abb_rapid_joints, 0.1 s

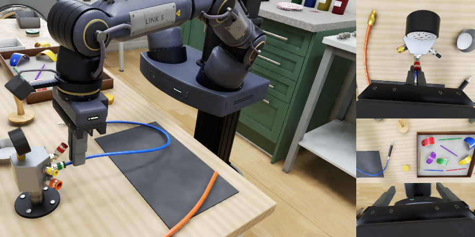R joints -32 33 10 69 -20 92 43, 446 5 260, 0 0 -100, 0 -100 0, 110. L joints 8 59 -2 32 -17 81 -13, 676 337 73, 8 -1 -100, -8 -100 1, 5. Torso joints 403. Camera 855 748 416, -62 -61 -50, -74 66 11
T_ROB_R: MoveAbsJ [-32.2,32.8,9.6,69.2,-20.2,91.9,42.7], vmax, fine, tool0;
T_ROB_R: g_MoveTo 110.0;
T_ROB_L: MoveAbsJ [7.8,59.5,-1.8,32.1,-17.0,81.1,-12.6], vmax, fine, tool0;
T_ROB_L: g_MoveTo 4.7;
Set_torso [402.6];

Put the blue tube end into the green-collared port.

T_ROB_R: MoveAbsJ [-32.3,32.7,9.6,69.4,-20.2,91.9,42.8], vmax, fine, tool0;
T_ROB_L: MoveAbsJ [7.8,58.5,-1.7,33.9,-17.0,79.6,-12.4], vmax, fine, tool0;
T_ROB_L: g_MoveTo 15.1;
